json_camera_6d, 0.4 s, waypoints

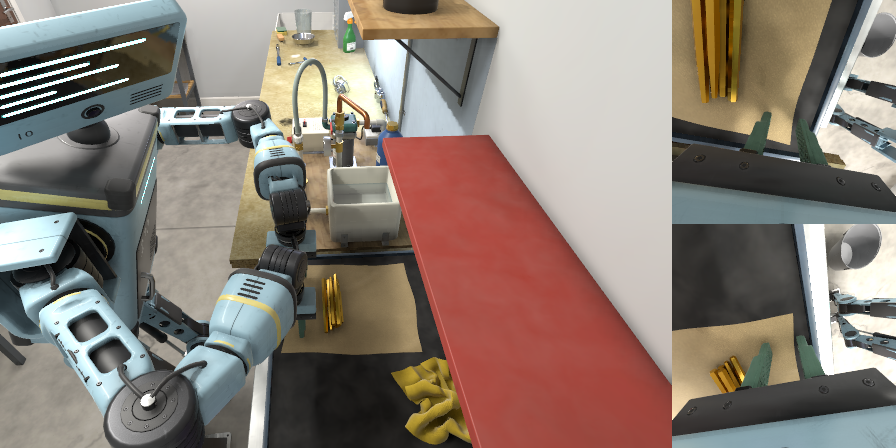R -97 231 829, -1 75 67, -100 3 -6, 35. L -102 119 949, -1 74 67, -100 3 -5, 36. Base. Camera 746, 0 -74 -67
{"right": {"position": [-0.097, 0.231, 0.829], "rotation": [0.062, 0.665, -0.744, -0.998, 0.030, -0.056], "gripper": 0.035}, "left": {"position": [-0.102, 0.119, 0.949], "rotation": [0.056, 0.667, -0.743, -0.998, 0.031, -0.047], "gripper": 0.036}, "base": [0.000, 0.000, 0.000]}

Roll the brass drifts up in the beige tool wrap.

{"right": {"position": [-0.097, 0.235, 0.834], "rotation": [0.066, 0.665, -0.743, -0.998, 0.034, -0.058], "gripper": 0.035}, "left": {"position": [-0.101, 0.123, 0.954], "rotation": [0.056, 0.667, -0.743, -0.998, 0.032, -0.047], "gripper": 0.036}, "base": [0.000, 0.000, 0.000]}
